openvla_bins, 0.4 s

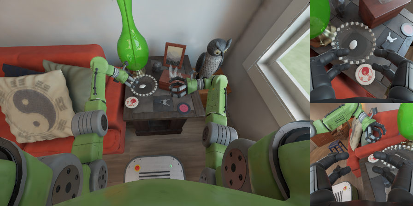R 78 -87 673, -98 7 19, 10 -63 77, 48, tips 18 -32 131, 18 32 131, -18 32 131, -18 -32 131. L -143 -149 804, 52 13 84, 61 63 -48, 48, tips 18 32 130, 18 -32 131, -18 -32 131, -18 32 131. Camera 1292, 0 -51 -86

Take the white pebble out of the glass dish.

128 144 154 128 128 128 98 128 128 128 128 128 128 128 128 128 128 128 128 128 143 154 128 128 128 98 128 128 128 128 128 128 128 128 128 128 128 128
